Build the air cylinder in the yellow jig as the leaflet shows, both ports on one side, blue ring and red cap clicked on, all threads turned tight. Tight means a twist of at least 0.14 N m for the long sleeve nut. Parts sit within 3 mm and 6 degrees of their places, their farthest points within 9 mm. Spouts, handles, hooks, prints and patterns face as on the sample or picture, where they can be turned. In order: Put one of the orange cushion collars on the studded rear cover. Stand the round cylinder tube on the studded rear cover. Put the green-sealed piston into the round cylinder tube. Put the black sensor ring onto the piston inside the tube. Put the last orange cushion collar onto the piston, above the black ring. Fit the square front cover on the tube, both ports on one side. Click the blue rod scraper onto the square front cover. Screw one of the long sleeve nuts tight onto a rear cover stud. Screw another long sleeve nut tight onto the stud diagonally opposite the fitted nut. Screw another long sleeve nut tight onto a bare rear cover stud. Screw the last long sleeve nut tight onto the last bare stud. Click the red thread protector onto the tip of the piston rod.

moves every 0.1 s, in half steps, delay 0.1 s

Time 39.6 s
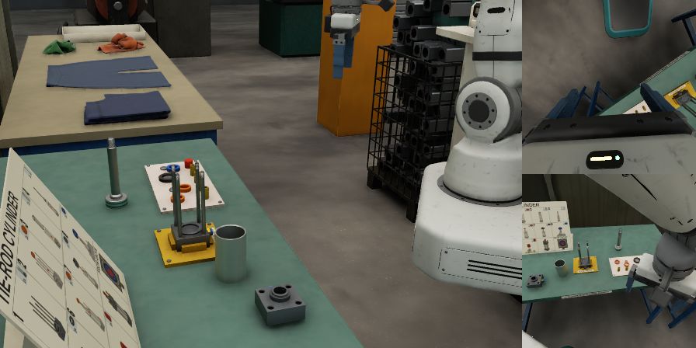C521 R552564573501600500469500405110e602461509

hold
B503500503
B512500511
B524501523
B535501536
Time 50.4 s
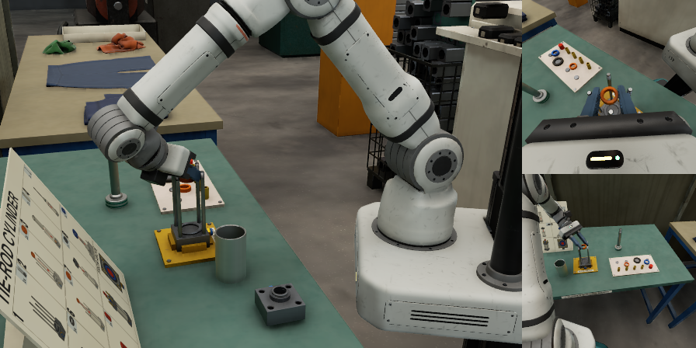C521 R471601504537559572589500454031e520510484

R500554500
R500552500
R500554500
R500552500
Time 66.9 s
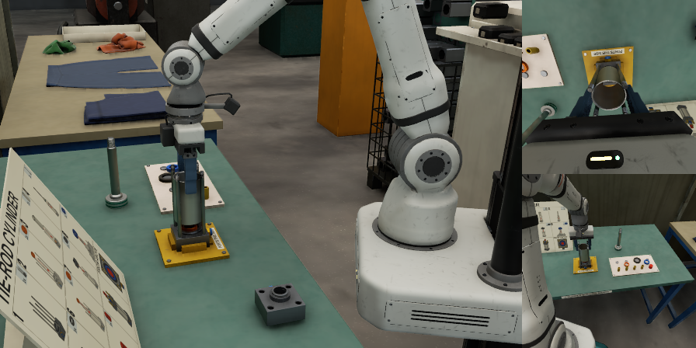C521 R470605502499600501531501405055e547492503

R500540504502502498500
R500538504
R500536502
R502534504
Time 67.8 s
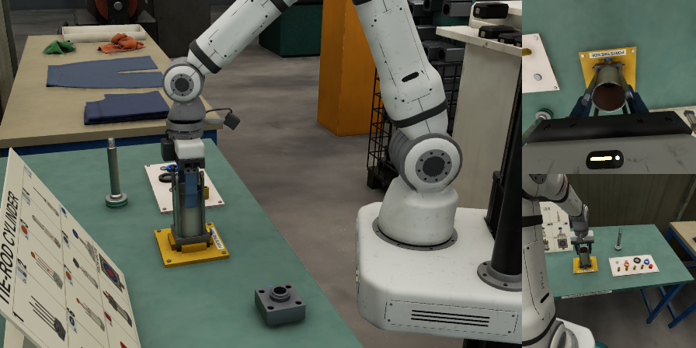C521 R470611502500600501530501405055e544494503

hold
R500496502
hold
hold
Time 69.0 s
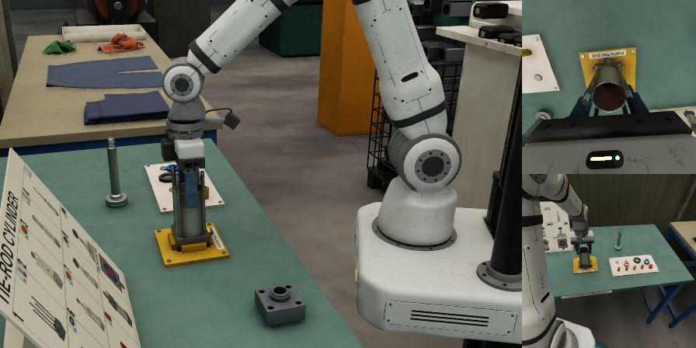C521 R470611502500600501530501405055e544494503

R500500500500500500510
R500500500500500500508
hold
hold
hold
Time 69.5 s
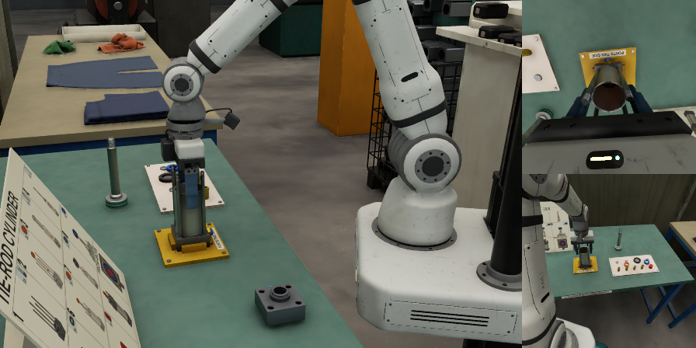C521 R470611502500600501530501405063e544494503

hold
R500480502
R500458502
R500438502
R500434500
R500438500
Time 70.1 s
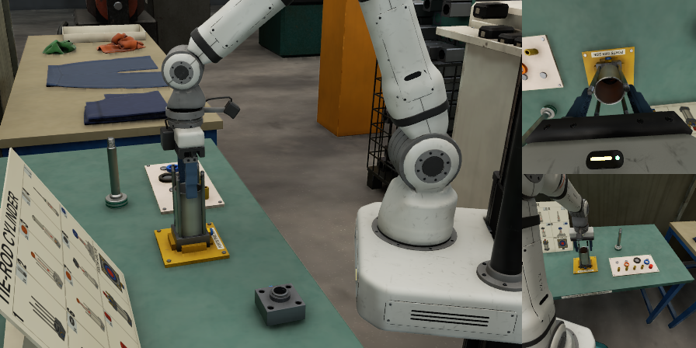C521 R470602502500600501530501405063e549491503

R494444505
R480454520
R458464539500502500500
R438476557500504500500
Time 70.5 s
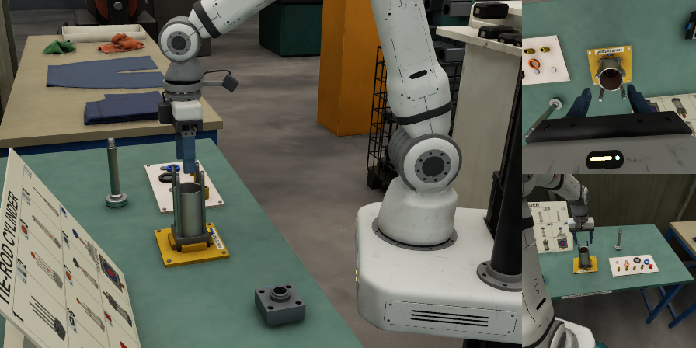C521 R468591505500600501530501405063e551491504

R425482569500504500500
R422490575500504500500
R420494575500504500500
R420498575500504500500
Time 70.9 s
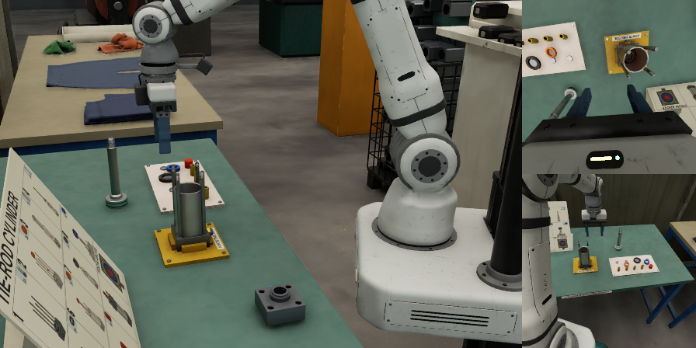C521 R453588519500600501527501404063e538496509

R418500576500504500500
R420504576500504500500
R420506575500504502500
R424510571500504502500
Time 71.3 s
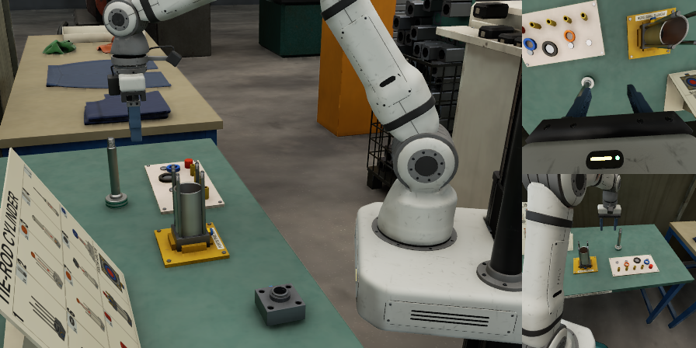C521 R435588536501600500524500403063e523506516

R429514566500504502500
R446518552500504500500
R464518534
R484510516
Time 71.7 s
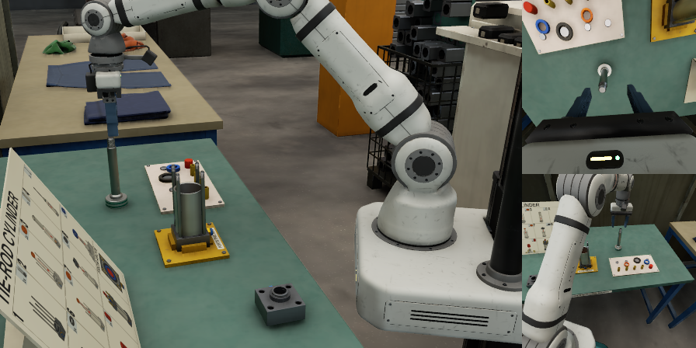C521 R424591546501600500522500402063e512517523

hold
R500498500
hold
hold
R502508500500500500473
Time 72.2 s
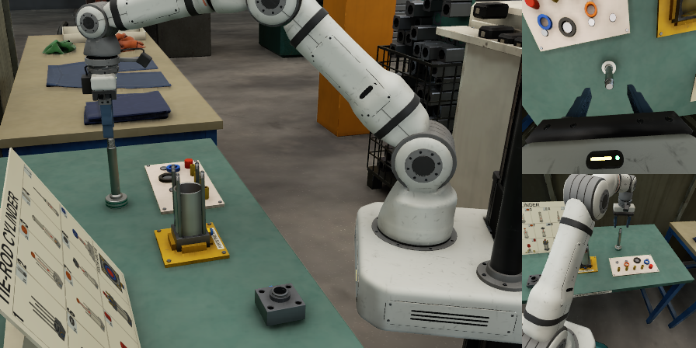C521 R423592548501600500521500402063e511517523

R504516502
R504526502
R502530502
R502538502
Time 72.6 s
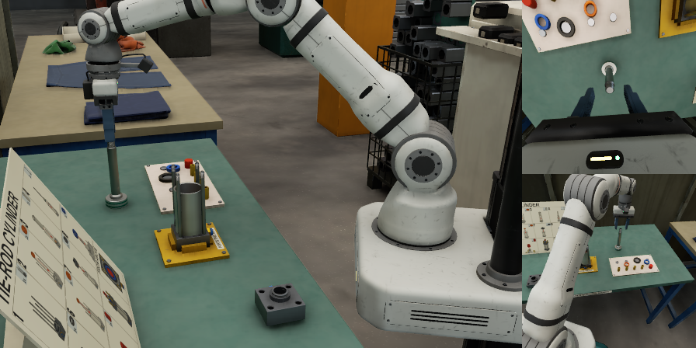C521 R424597548501600500521500402043e511518523

R500542502
R500538500
R500530498
R500526498
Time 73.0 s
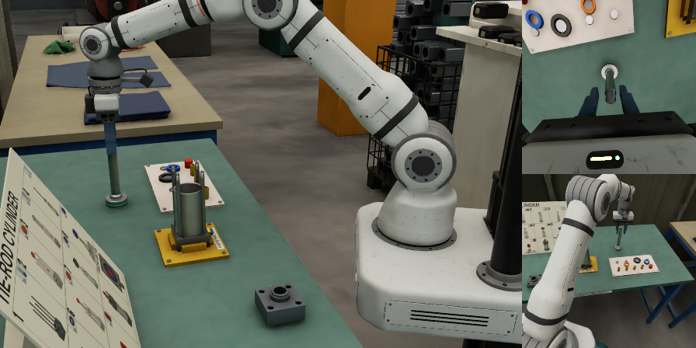C521 R424604548501600500521500402036e510519524

R502522500
R500514500
hold
hold
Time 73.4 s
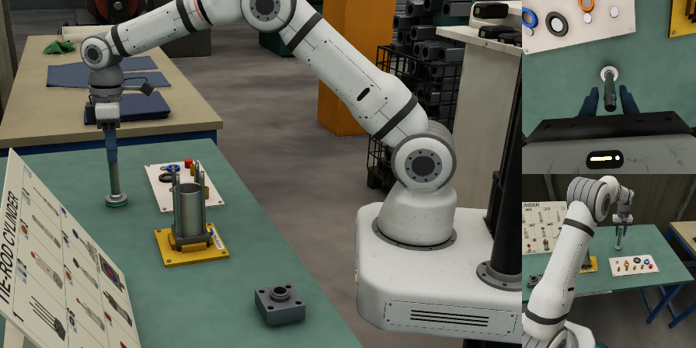C521 R424607548501600500522500402036e509520524

hold
R500498502500500500473
hold
hold
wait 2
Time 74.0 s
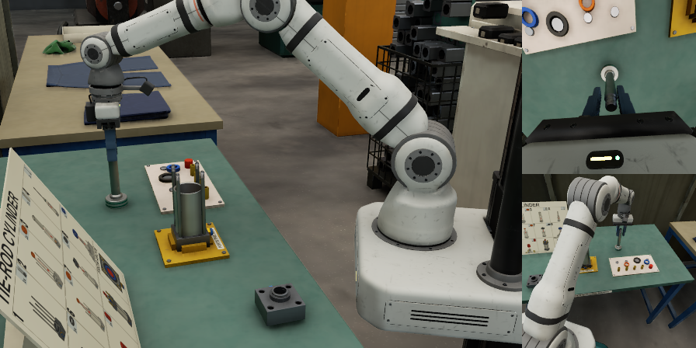C521 R424607548501600500522500402020e509520524

hold
R502488498
R502468498
R509438491
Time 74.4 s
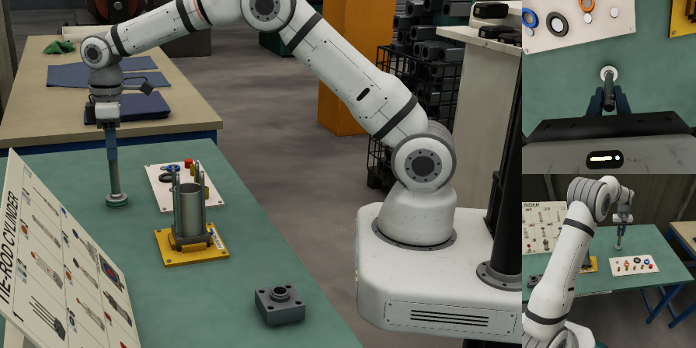C521 R424606548501600500522500402019e510520524

R522414479500498502500
R538400465500496502500
R551400454
R560406445500496500500
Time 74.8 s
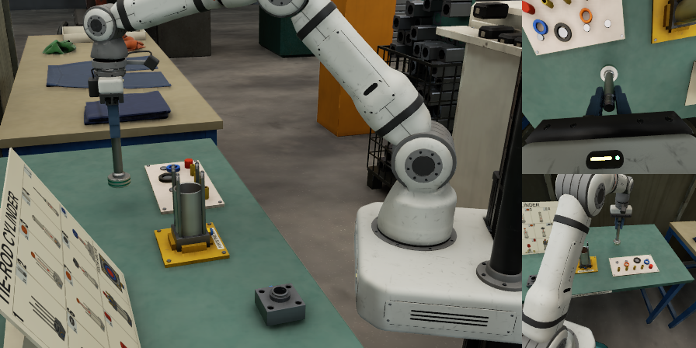C521 R430588542500600500523500403019e519510519

R563416438
R567422434500496500500
R571426432500496500500
R574432429500496500500
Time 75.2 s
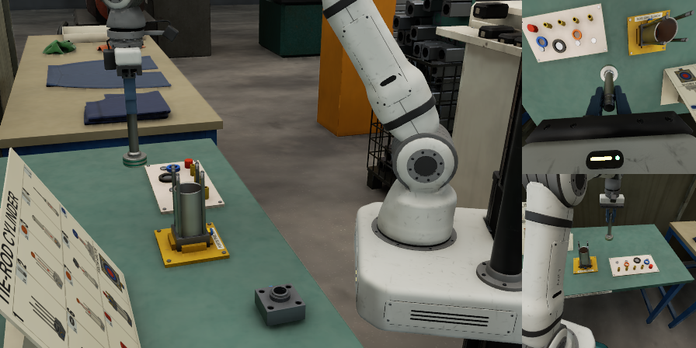C521 R443572529500600500526500403019e534499512

R576436429500496500500
R578444427
R580450425500496500500
R578464425
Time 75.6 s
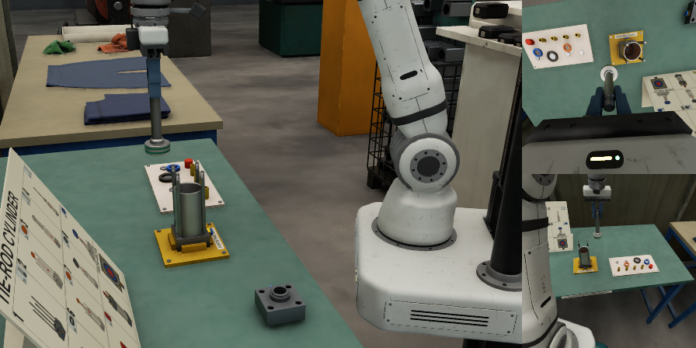C521 R458561514500600501528501404019e551491506

R574478429498496500500
R558498443
R538516463
R516522484
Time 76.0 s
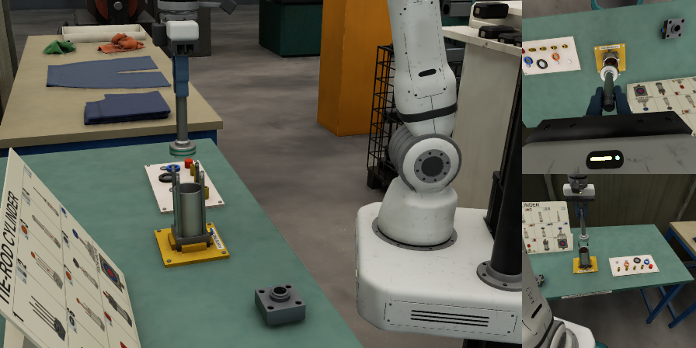C521 R470560503499600500530500404019e563488504

R506514495
hold
hold
hold
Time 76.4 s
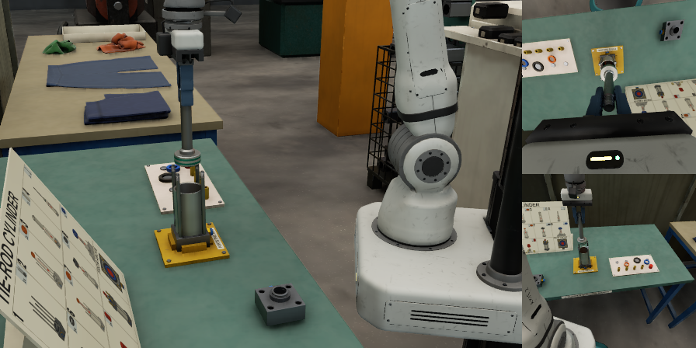C521 R471562502500600500530500404019e563488504

R496502502502498500500
R496510502
R496520502502500498500
R500526500
R500528500
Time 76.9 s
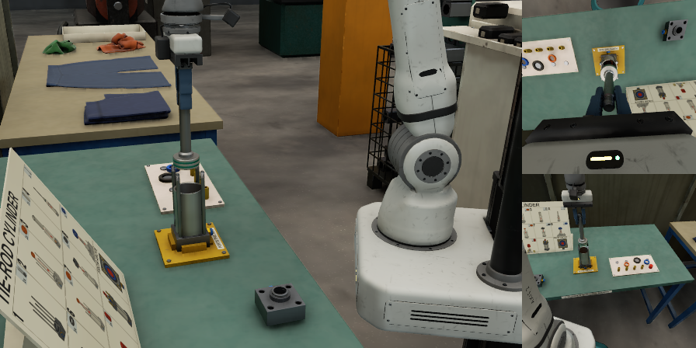C521 R470566502500600501530501405019e561488504

R502528500
R502528500
R500530500
R500530500
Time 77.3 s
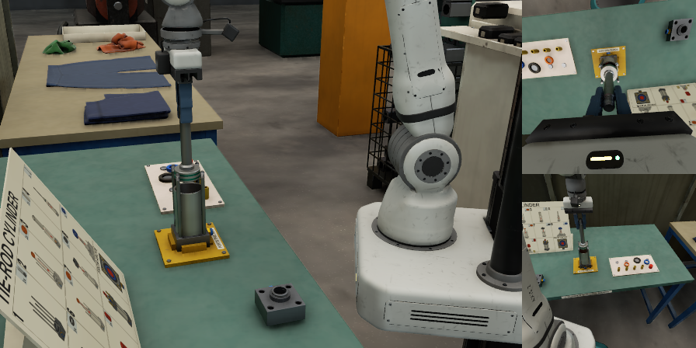C521 R470572502501600501530501405019e560489504

R500528500
R502528502
R502530502
R500538502
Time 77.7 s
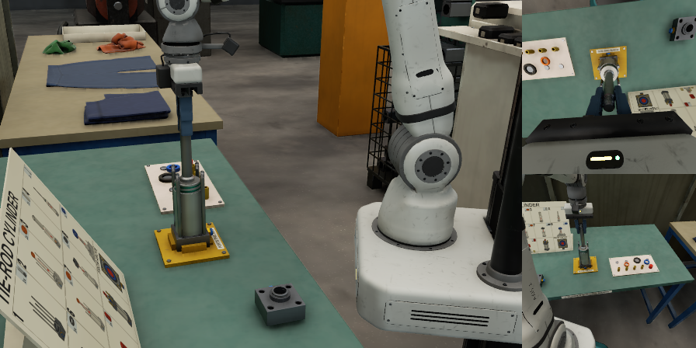C521 R470577502500600501530501405019e558489504

R498546500
R498552500
R500554502
R500552502
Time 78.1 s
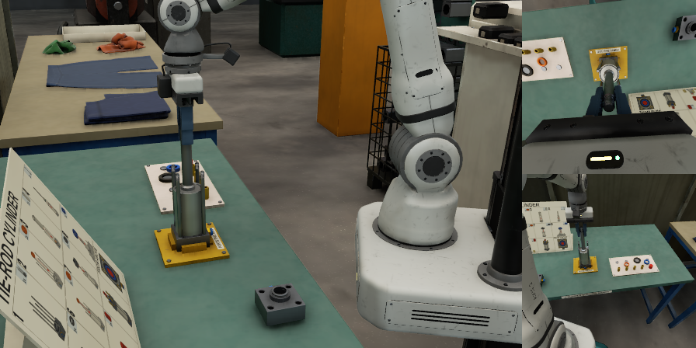C521 R470583502500600501530501405019e556489504

R500552502
R500552502
R500550502
R500546502
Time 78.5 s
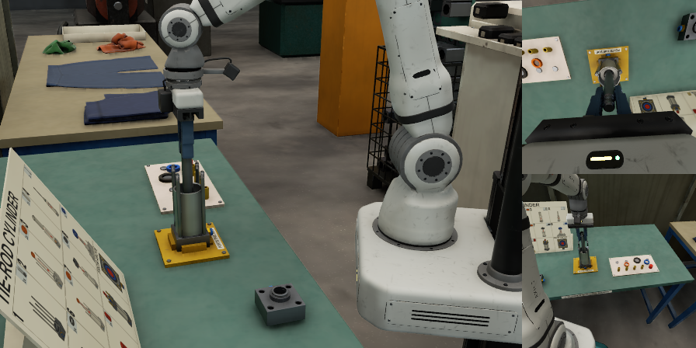C521 R470589502500600500530500405019e554490504

R500542502
R500540502
R500538502
R500532502
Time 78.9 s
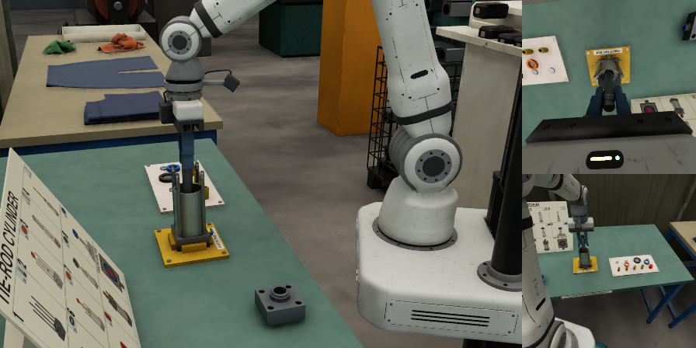C521 R470594502500600500530500405019e552491504

hold
R500514502
R500506502
hold
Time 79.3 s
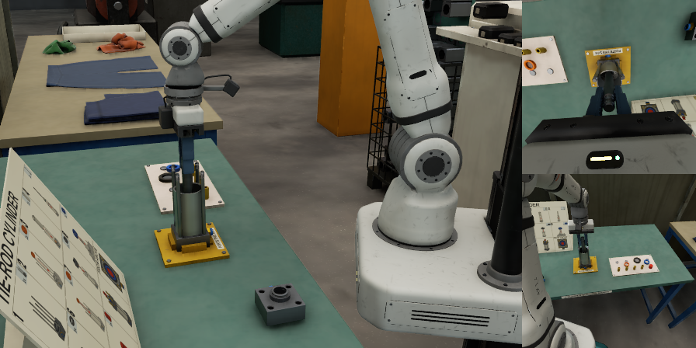C521 R470595502500600500530500405019e551491504

hold
R500498500500500500500
hold
hold
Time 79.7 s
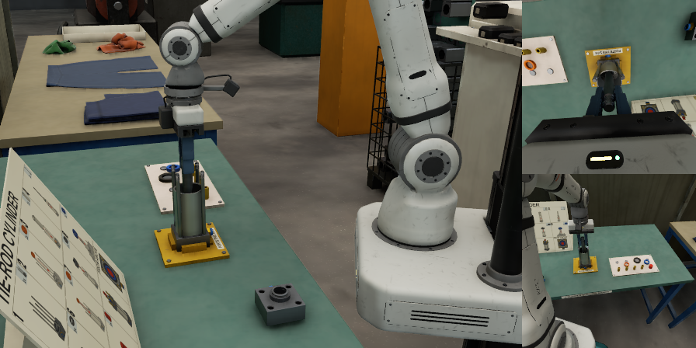C521 R470595502500600500530500405019e552491503

hold
R500496500
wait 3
R500496500500500500510
R500500500500500500508
hold
hold
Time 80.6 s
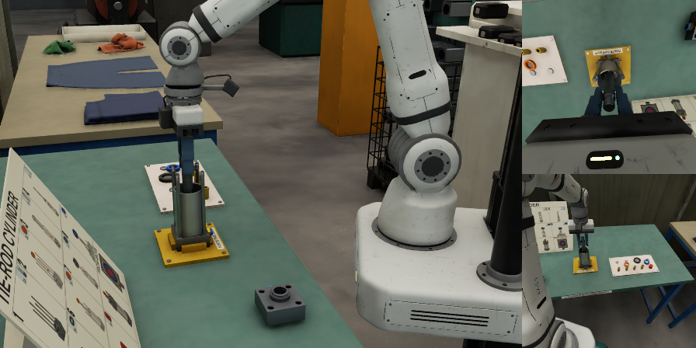C521 R470595502500600500530500405027e552491503

hold
hold
R502482502502500500531
R502462502
R502440500
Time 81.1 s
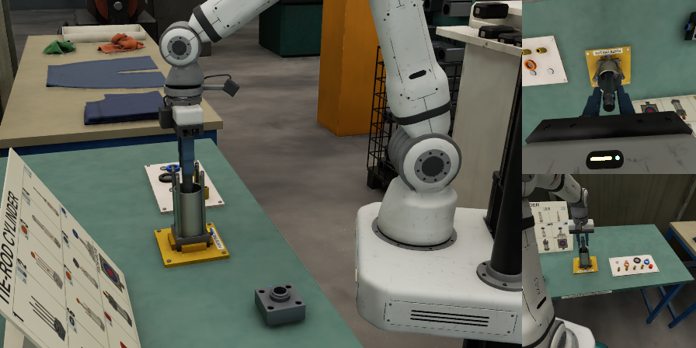C521 R470593503500600501530501405027e553490503

R500434502
R495438511500498500500
R493452525500496500500
R486474550500494500500
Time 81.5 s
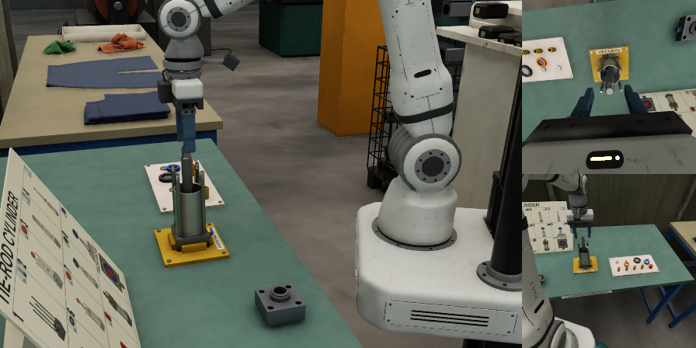C521 R469580505500600501531501405058e557489504

R480494571500494500500
R474518590500494500500
R471534596500492500500
R469546598502492500500
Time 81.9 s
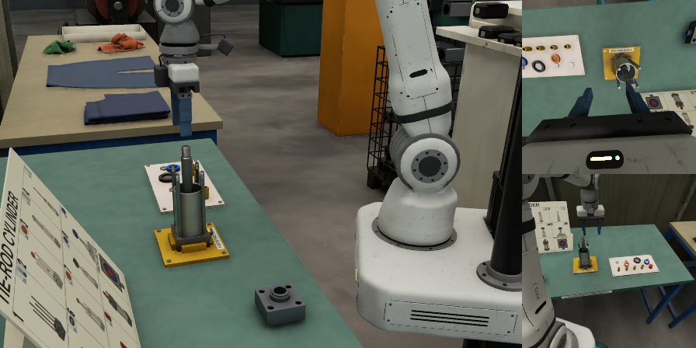C521 R466581519500600501535500406058e552491508

R471552598502492500500
R471556596502492502500
R472558594500492502500
R472560592500492500500
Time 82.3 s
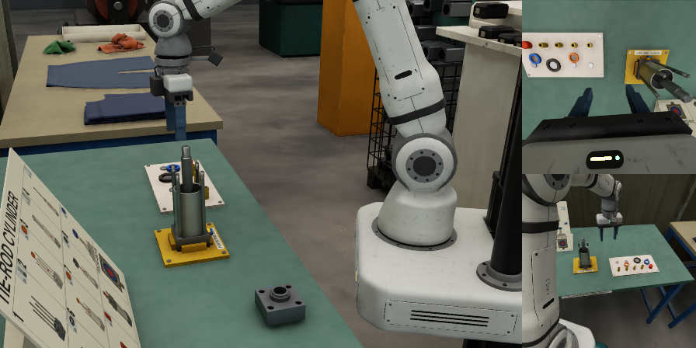C521 R460591538500600501540501409058e541495516

R472562590502492500500
R474564590502492500500
R476564587502492502500
R474566588500492502500
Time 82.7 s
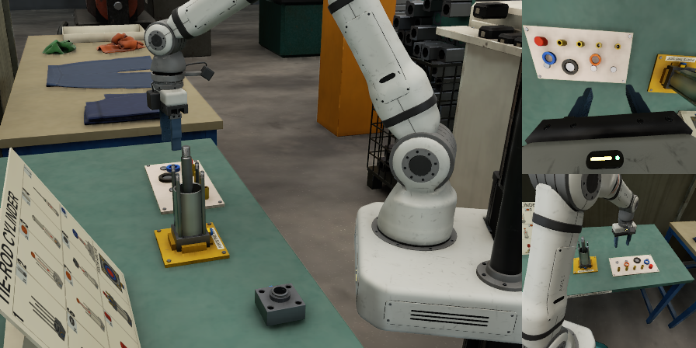C521 R455604556501600501546500411058e530503526

R473566586500492502500
R475568583500492500500
R479566577502492500500
R482556558502494502500
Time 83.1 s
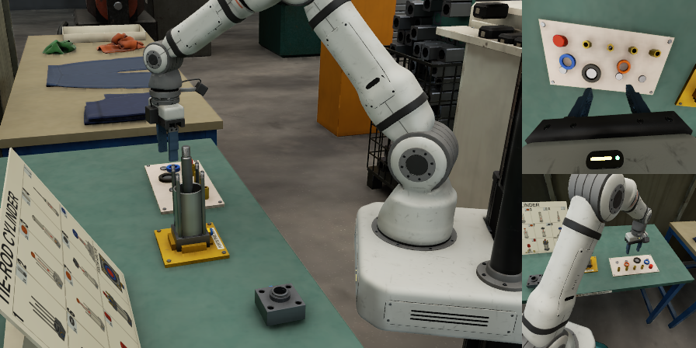C521 R450618573500600500551500414058e520514536

R488542538502496502500
R496520517
R499508506
hold
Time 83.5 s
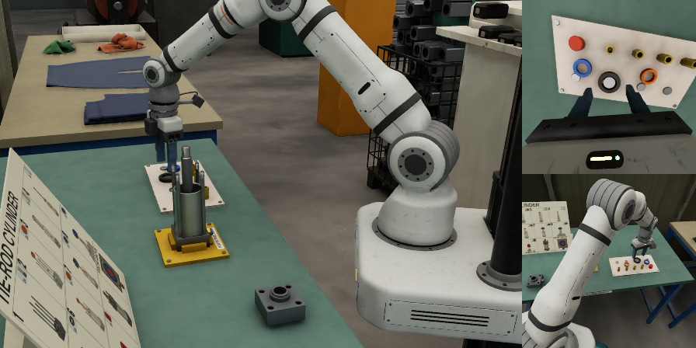C521 R448625580500600501553501415058e518518540

hold
R504512498498500500500
R506524497
R504532500498500498500
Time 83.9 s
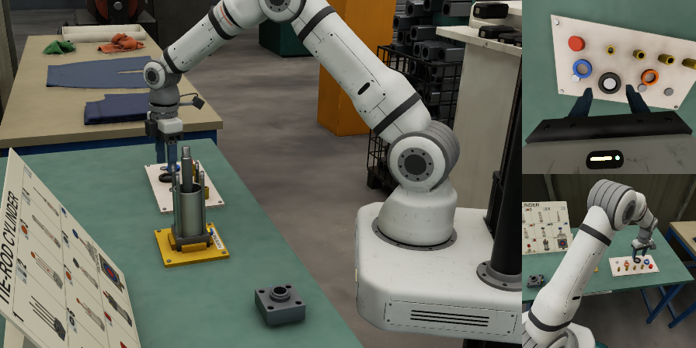C521 R448627580500600500553501415058e517519540

R500530500
R500526500
R500520500
hold
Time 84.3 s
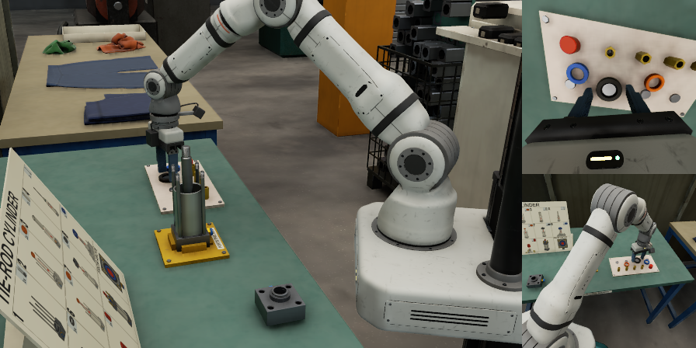C521 R448633580500600500553500415058e515521541

R500504500
hold
hold
R500500500500500500481
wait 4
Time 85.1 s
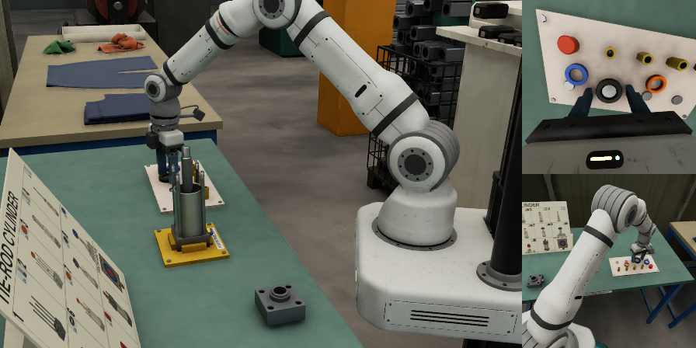C521 R448633580500600500553500415055e515522541

hold
hold
hold
R502490500
R502474500500500500494
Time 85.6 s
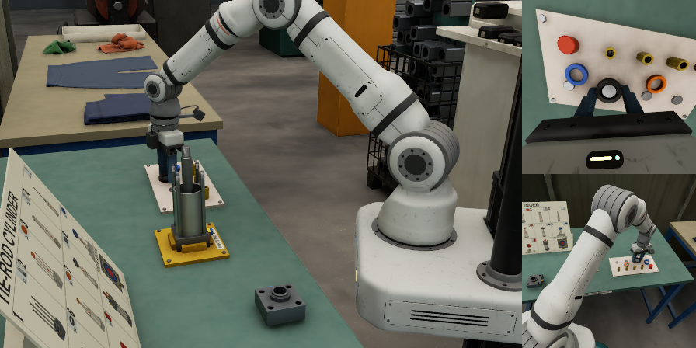C521 R448633580501600500553500415044e515521541

R503456490
R507442473500504502500
R514434450500506500500
R521428433498508500500
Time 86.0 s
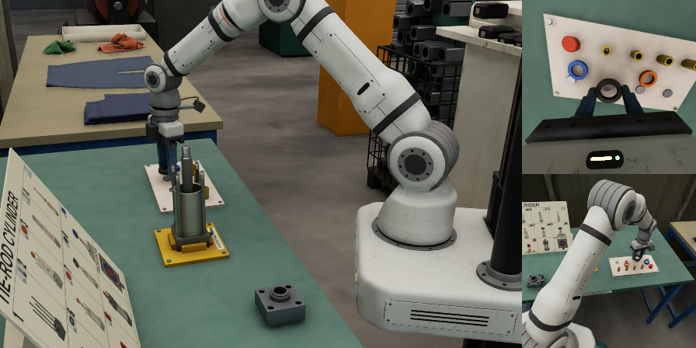C521 R449624577500600500551500414044e520514537

R523426421498508500500
R525426417500508500500
R526430412500508498500
R526432412498508498500
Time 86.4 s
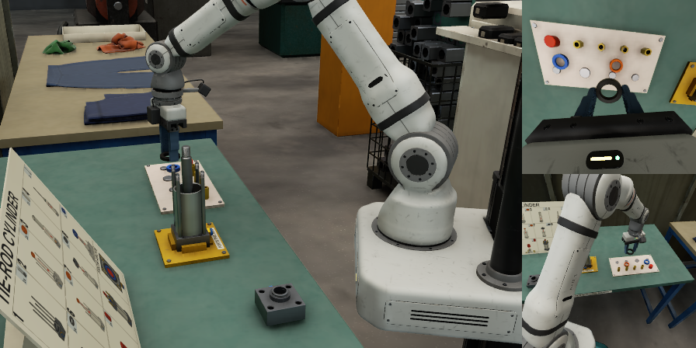C521 R454610561500600500547501412044e530504526

R526436412498508498500
R526436410500508500500
R526438409500508500500
R528440408498508500500
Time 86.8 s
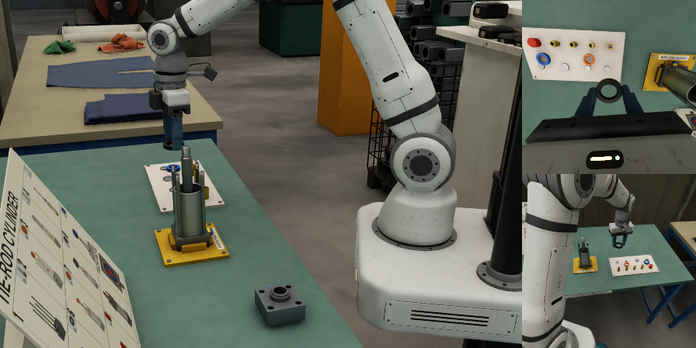C521 R459595541500600500541501409044e540496516

R528442408498508498500
R528444406498508498500
R527446404500508498500
R529450404500508500500
